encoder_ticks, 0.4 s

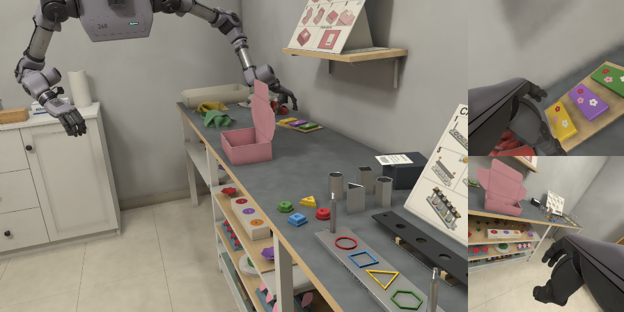R joints -37 29 138 43 -55 -17, 281 -234 973, 3 19 -98, 81 57 14, 47, tips 15 16 124, 23 77 125, 5 78 125, -14 78 122, -35 78 109. L joints -53 61 87 17 -55 129, 108 718 872, -7 1 -100, 17 -99 -2, 96, tips 15 11 124, 26 -104 125, 5 -105 125, -11 -40 66, -27 -38 60. Torso joints 598. Base. Camera 1798 -161 1318, -89 31 -33, 36 93 -8
1623,2380,3616,2534,1427,1854,47,15,16,124,23,77,125,5,78,125,-14,78,122,-35,78,109,1441,2746,3035,2241,1428,3519,96,15,11,124,26,-104,125,5,-105,125,-11,-40,66,-27,-38,60,598,0,0,2048

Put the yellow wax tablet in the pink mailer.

1623,2384,3616,2535,1429,1856,47,15,16,124,24,77,125,5,78,125,-14,78,122,-35,79,109,1537,2667,2956,2197,1434,3426,96,15,11,124,26,-104,125,5,-105,125,-11,-40,66,-27,-37,60,598,0,0,2048
